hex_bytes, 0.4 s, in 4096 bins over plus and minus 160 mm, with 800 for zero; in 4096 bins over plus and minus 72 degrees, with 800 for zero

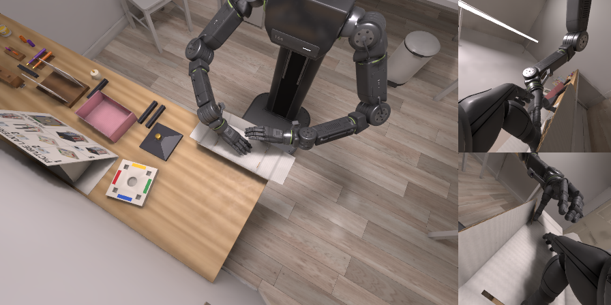R 4 938 429, 1 100 -2, 86 -2 -51, 81, tips 10 -31 88, 21 119 83, 3 122 92, -14 112 91, -29 99 77. L 92 875 430, -74 67 10, 66 74 -9, 81, tips 12 10 103, 18 -89 104, 3 -90 106, -11 -90 102, -23 -88 86. Base. Camera 1734, -2 93 38, 100 2 0

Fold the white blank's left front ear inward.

80080080080080080000080080080080080080080080080080080080080080080066086D76480C7DA7D6000800800800800800800800800800800800800800800800800800800
